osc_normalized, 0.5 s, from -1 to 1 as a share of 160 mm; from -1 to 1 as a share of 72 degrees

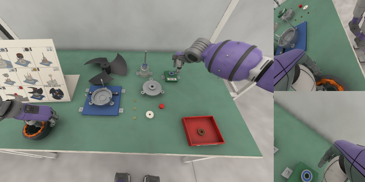R 611 -178 70, 0 0 -100, 100 5 0, 25, tips 15 19 124, 15 75 125, 6 43 74, -10 40 66. L 254 413 35, -9 26 -96, -40 88 27, 15, tips 15 -31 124, 20 -62 125, 4 -62 125, -12 -53 119. Base. Head 4 55. Camera 114 5 537, 57 4 -82, 8 -100 0

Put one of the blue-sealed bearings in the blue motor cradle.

[0.010, 0.077, -0.092, 0.000, 0.000, 0.000, 0.48, 0.000, 0.000, 0.000, 0.000, 0.000, 0.000, 0.000, 0.000, 0.000, 0.000, 0.000, 0.000, 0.000, 0.000, 0.000, 0.000, 0.000, 0.000, 0.99, 0.000, 0.000, 0.000, 0.000, 0.000, 0.000, 0.000, 0.000, 0.000, 0.000, 0.000, 0.000, 0.000, 0.000, 0.000, 0.000, 0.000]
